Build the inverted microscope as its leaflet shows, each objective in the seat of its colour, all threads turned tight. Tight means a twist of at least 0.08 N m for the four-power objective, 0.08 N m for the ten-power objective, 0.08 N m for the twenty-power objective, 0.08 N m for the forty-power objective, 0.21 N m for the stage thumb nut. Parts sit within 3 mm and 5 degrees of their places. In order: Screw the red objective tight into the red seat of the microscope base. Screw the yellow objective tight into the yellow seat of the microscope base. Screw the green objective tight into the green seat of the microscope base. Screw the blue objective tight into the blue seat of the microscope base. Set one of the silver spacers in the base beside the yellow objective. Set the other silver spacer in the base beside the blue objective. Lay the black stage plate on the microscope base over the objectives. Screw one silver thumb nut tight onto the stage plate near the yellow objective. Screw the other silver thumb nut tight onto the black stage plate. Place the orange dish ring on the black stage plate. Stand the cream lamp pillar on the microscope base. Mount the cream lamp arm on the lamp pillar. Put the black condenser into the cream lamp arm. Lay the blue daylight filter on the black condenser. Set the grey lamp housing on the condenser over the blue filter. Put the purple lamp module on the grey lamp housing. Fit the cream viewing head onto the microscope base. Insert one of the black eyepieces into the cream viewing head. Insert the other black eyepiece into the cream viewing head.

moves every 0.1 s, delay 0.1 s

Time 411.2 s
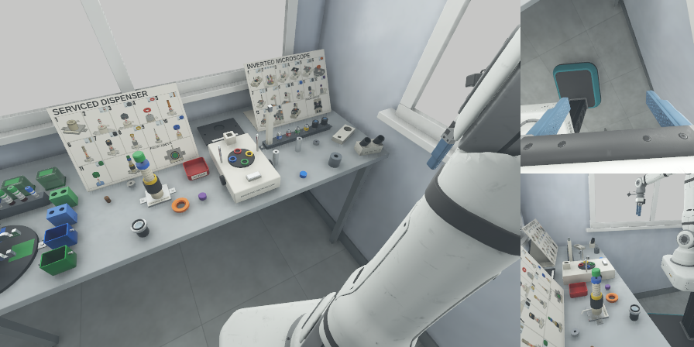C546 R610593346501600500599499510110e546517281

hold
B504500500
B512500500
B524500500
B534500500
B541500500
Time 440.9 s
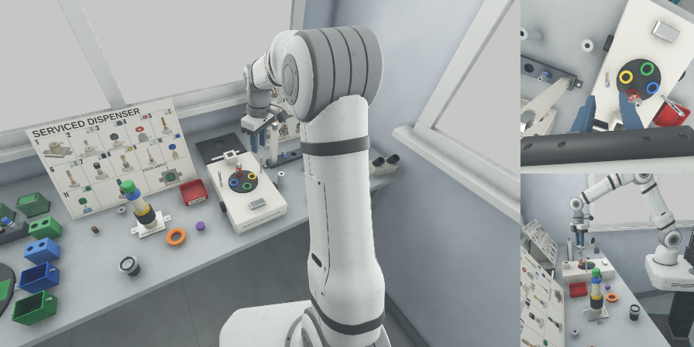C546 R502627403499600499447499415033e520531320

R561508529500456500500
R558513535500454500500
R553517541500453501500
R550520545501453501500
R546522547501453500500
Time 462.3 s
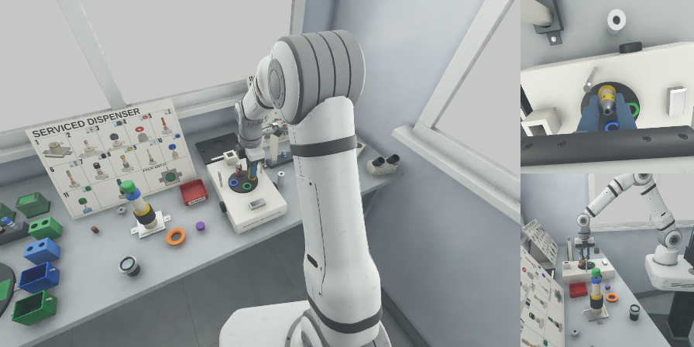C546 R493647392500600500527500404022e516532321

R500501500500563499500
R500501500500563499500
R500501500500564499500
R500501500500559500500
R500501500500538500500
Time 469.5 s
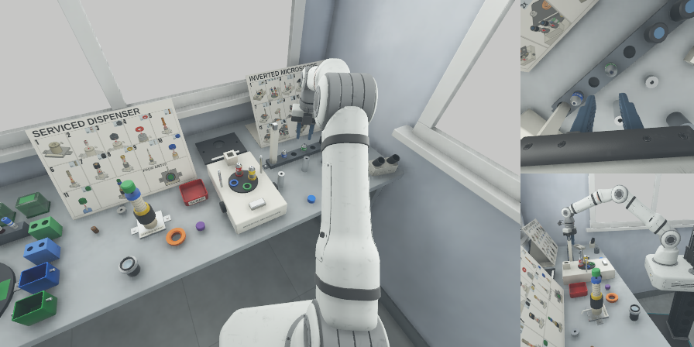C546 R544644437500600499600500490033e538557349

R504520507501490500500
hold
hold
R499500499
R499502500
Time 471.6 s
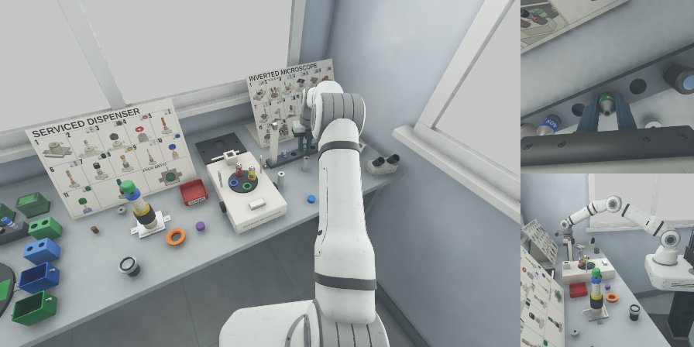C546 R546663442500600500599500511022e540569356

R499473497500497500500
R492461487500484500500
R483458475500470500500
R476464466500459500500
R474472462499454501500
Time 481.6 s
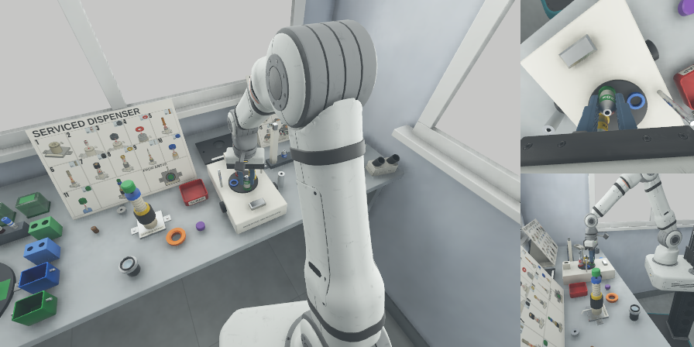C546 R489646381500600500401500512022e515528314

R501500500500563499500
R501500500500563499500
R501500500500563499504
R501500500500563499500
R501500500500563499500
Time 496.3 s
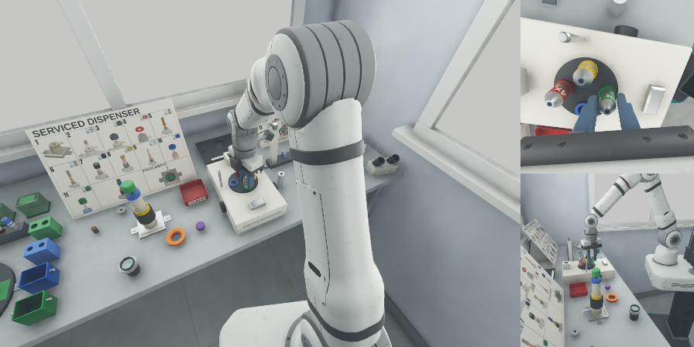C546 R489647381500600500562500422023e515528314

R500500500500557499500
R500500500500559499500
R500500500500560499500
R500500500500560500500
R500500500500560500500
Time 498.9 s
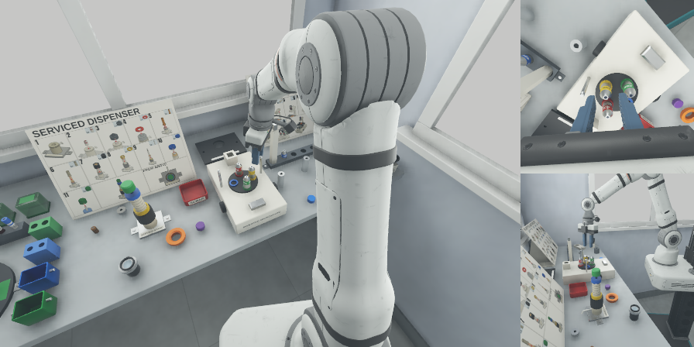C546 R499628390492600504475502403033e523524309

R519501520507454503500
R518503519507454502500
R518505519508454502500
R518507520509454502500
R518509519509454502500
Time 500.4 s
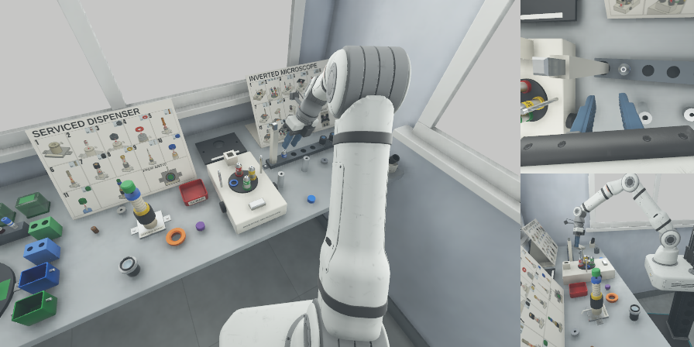C546 R527641421469595508576519561033e538541334

R491517524517459502500
R489523519513469502500
R491526512509480502500
R495518506505491501500
hold
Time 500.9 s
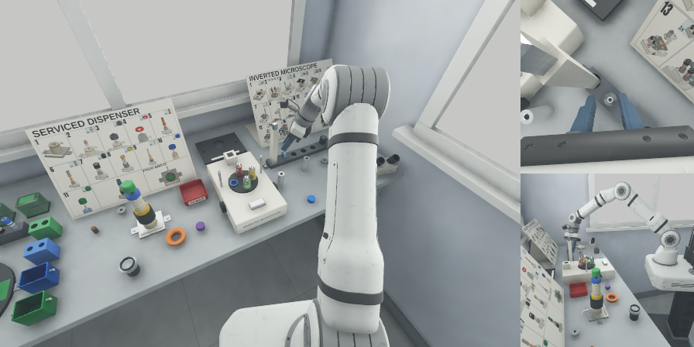C547 R524651431461592509526502597033e540552345

R500500499
hold
R500502500
R500509500
R501519499
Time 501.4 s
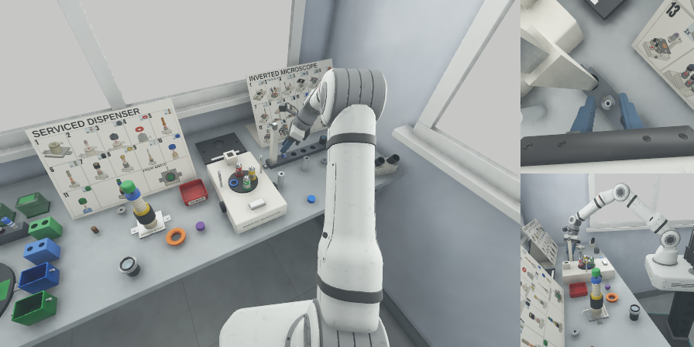C546 R523653432460591510524500597033e540552346

R501524499
R501522500
R500514500
hold
hold
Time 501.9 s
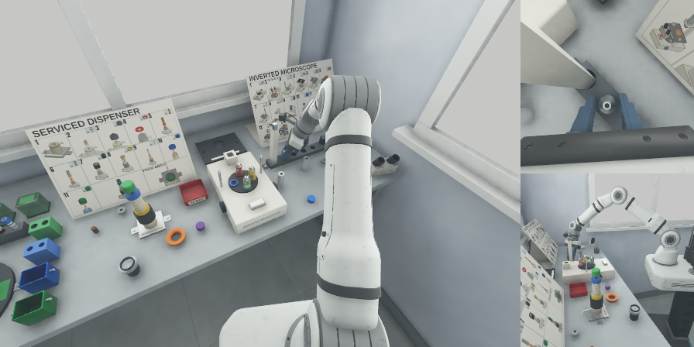C546 R524663431460591510524500597033e540557349

hold
hold
R500500500500500500467
hold
hold
hold
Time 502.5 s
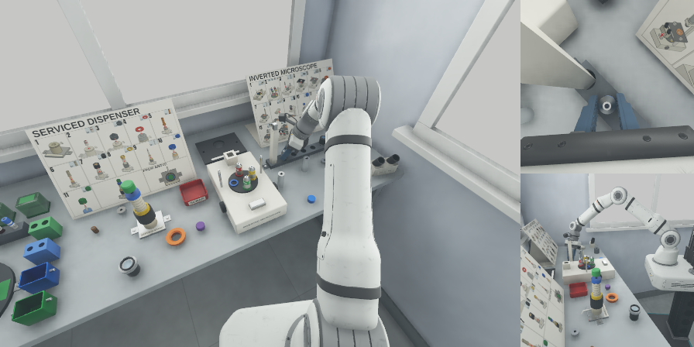C546 R524663431460591510524500597023e540557349

R500497500
R500487500
R501474498500498499500
R506461487500492497500
R509454474501484495500
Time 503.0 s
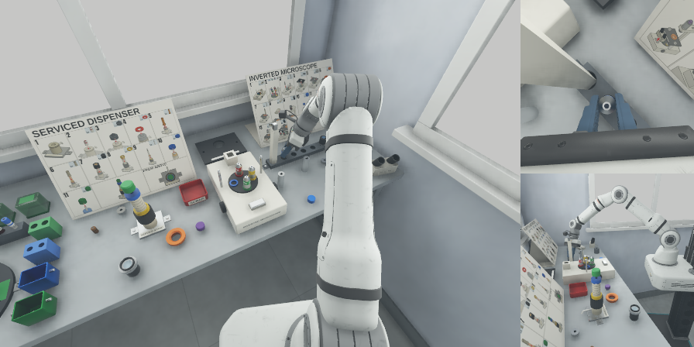C547 R524658431461592509523500597022e540554347

R506454461501475493500
R498457454500469492500
R484461453499466492500
R473463456498465494500
R464465460497463496500
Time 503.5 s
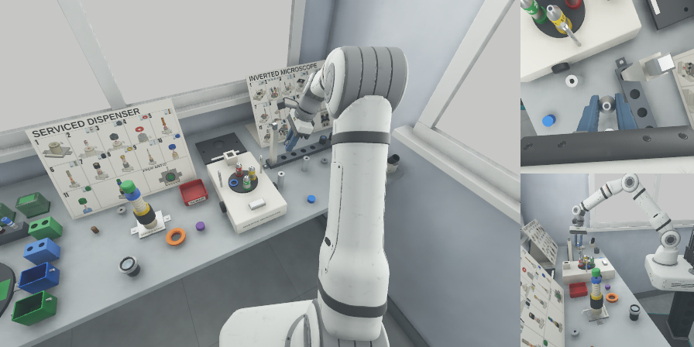C546 R523636413471596496479498598022e536538332

R458468464497462498500
R452476467496461500500
R448485469495461502500
R446497471495462504500
R446509474494463505500
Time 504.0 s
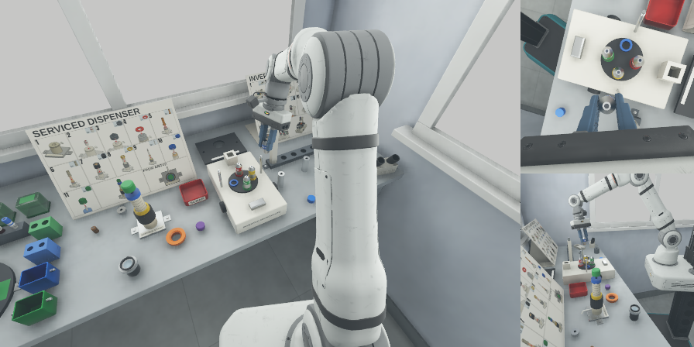C546 R501622395484596475423504564022e524532324

R451524477494464505500
R459536482494467505500
R474538488496478504500
R487533493498489502500
R497520497499496501500
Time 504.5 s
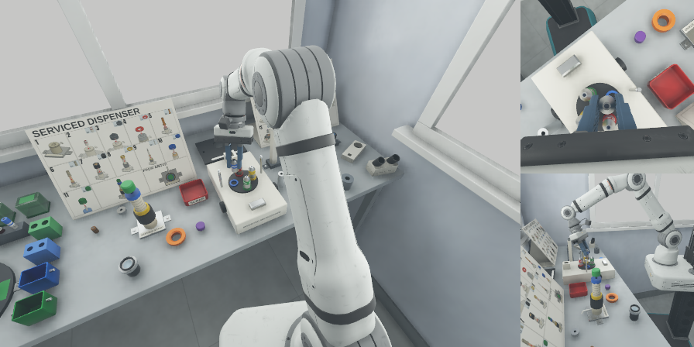C547 R479635384497592460400501510022e510539329

hold
hold
hold
hold
hold
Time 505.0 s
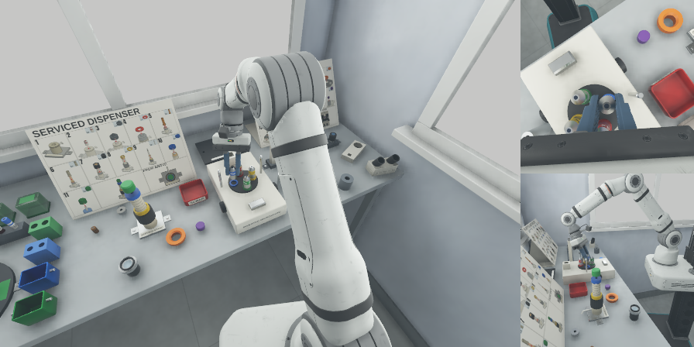C546 R478640383497591459400500506022e508541331

R500509500
R499518500500501500500
R499519500
R500511500
R500504500
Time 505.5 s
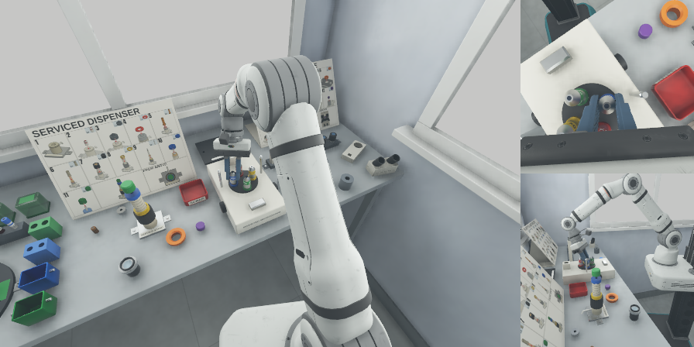C547 R478646383497591459400500507022e508543333

R500501500500503500500
R499501500500518500500
R499501500500534500500
R498501500500543500500
R498501501500546499500
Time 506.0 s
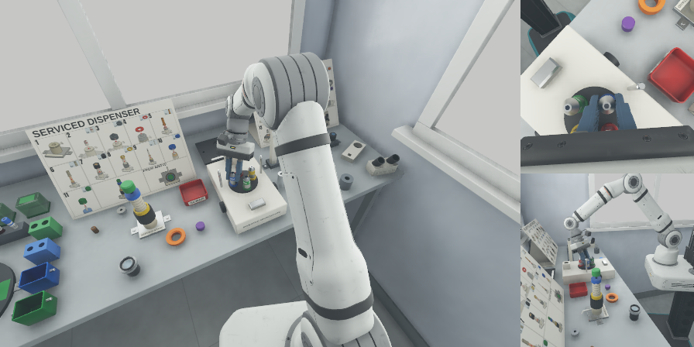C546 R477646384484591462407500538022e510542333

R498501501500546499500
R498501501500546499500
R498501501500545499500
R498501502500545499500
R498502502499545499500
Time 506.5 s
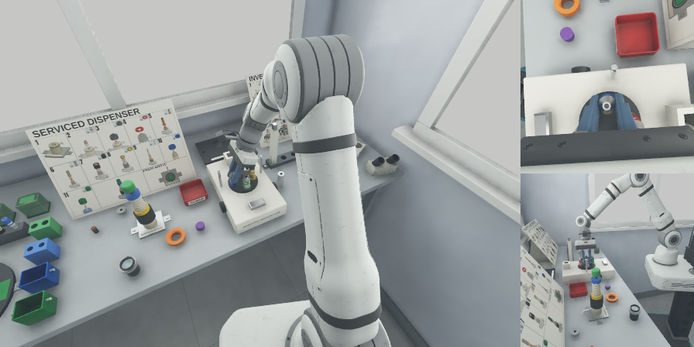C546 R476646385462591486464499593021e517534325

R499502502499545499500
R499502502499545499500
R499502502499545499500
R500502502499543499500
R500502501499541499500
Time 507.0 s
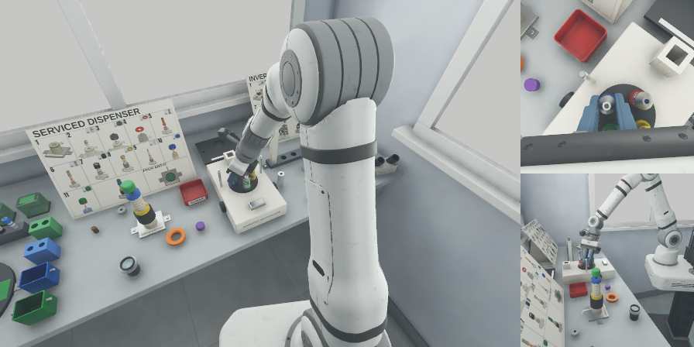C546 R477646386463591518544499590022e518527314

R500502501499535499500
R500503501498528499500
R501503500498524499500
R501503500499523499500
R502503500499523499500
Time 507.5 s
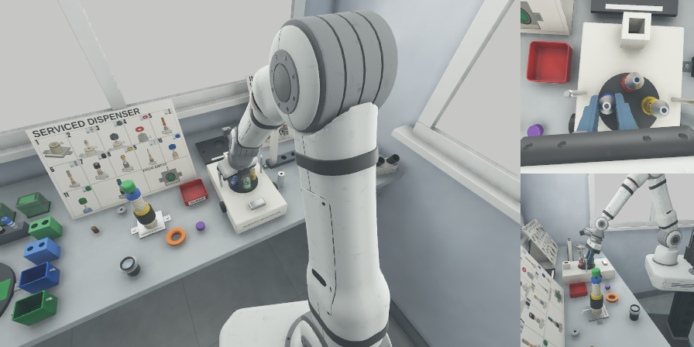C546 R477646386478591535585500553022e516525307

R502503501499522499500
R502503501499522499500
R502503501499523499500
R503502501499527499500
R503502501499531499500
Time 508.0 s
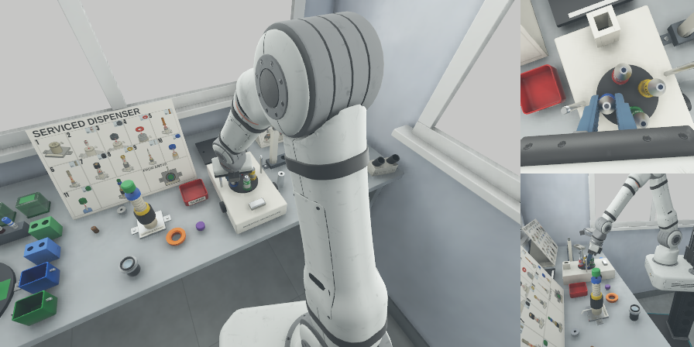C546 R477646386493591541599501515022e512525306

R503502501500534499500
R503502501500539499500
R503502500500543499500
R503502500500545499500
R503502500500545500500
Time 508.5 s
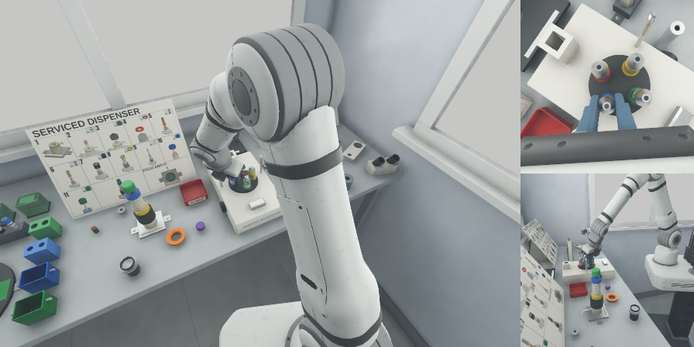C546 R478646386520591535586501450021e505528308

R503502499500545500500
R502502499500546500500
R502501499500546500500
R502501498500545500500
R501501498500545500500
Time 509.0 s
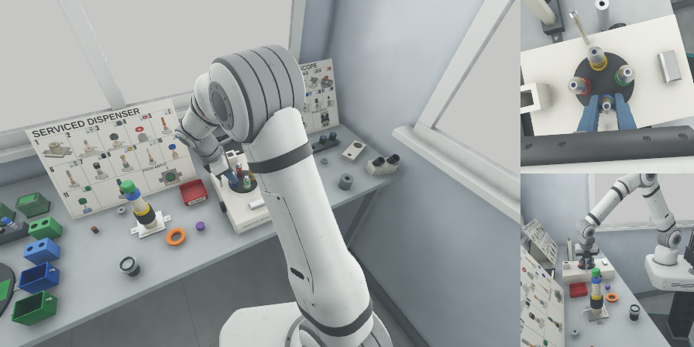C546 R479646385539592510523501403021e498535317

R501501498500545500500
R500501498500545500500
R500501498500545500500
R500501498500545500500
R499501499499540500500
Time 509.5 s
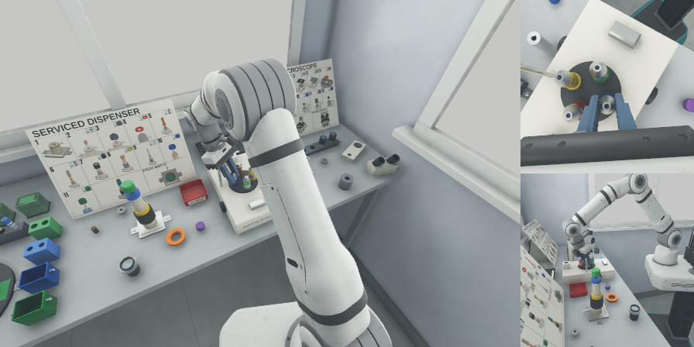C546 R479646384534592478445500416021e498543327

R500501499499524500500
hold
hold
R501501500500496500510
R501501500500489500509
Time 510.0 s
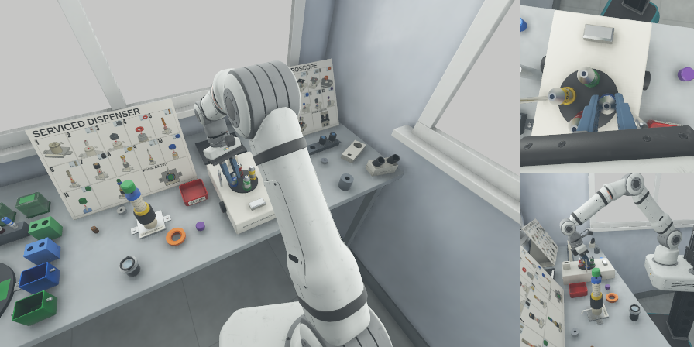C546 R478646384526592469423500436021e500545331

R501501501502471503500
R501501502504453506500
R501499501504444509500
R500499500503440510500
R500498502501441510500
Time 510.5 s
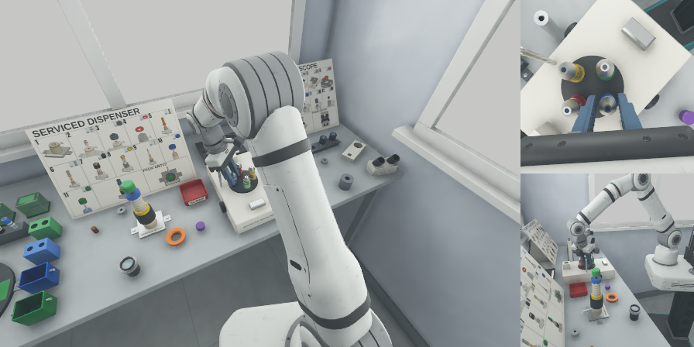C546 R479647385530595493480499402030e500539324

R499499503499442510500
R499499501496442509500
R499500500494442509500
R499500500493443507500
R498499500492444506500
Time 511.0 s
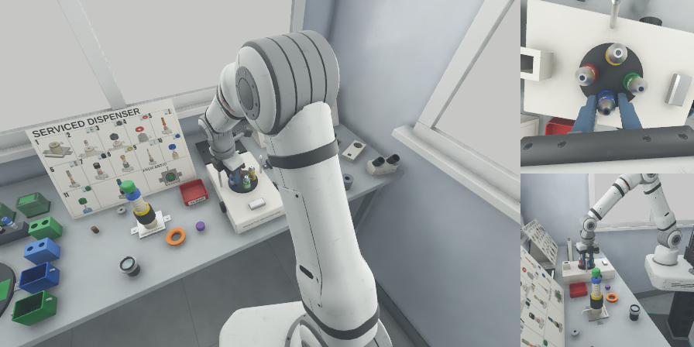C546 R478647385509599510574500433030e506531315

R498499500491444504500
R499499500491443502500
R500500499493442501500
R500499499497442500500
R500500499499442500500
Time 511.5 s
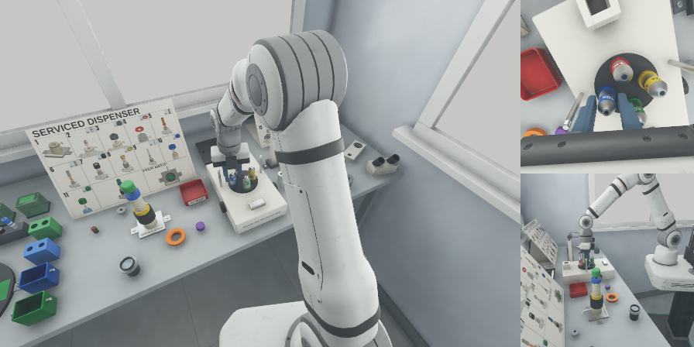C546 R478646385500600500596500527030e509531317

R500500500500442500500
R500500500500442500500
R500500500500442500500
R500500499500442501500
R500500500500442501500
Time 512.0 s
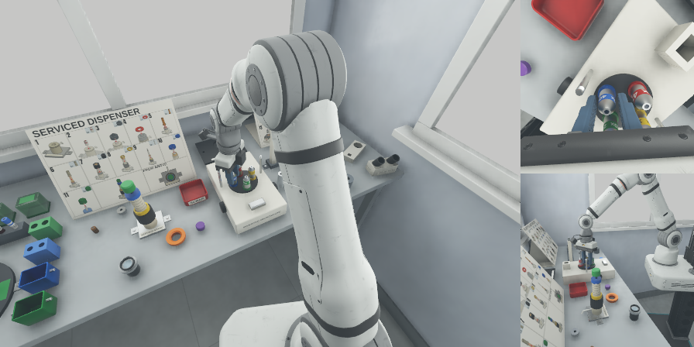C546 R478646385500600500526500597030e509531317

R501500500500443500500
R500500500500443500500
R500500500500442500500
R500499500500442500500
R500499500500442500500
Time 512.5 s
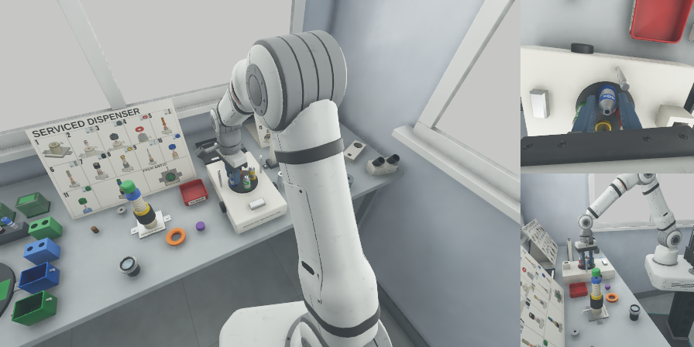C546 R478646385500600500431500572030e509531317

R500500500500442501500
R500500500500442501500
R500500500500445500500
R500500500500463500500
R500500500500484500500
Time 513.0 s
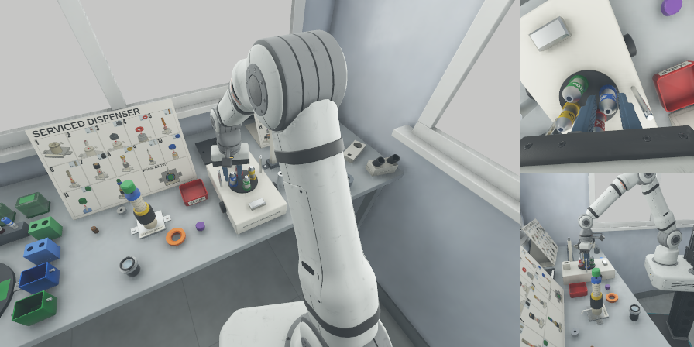C546 R478646385500600500402500482030e509531317

hold
hold
R500500499500505500485
R500500499500512500500
R500500500500531500500
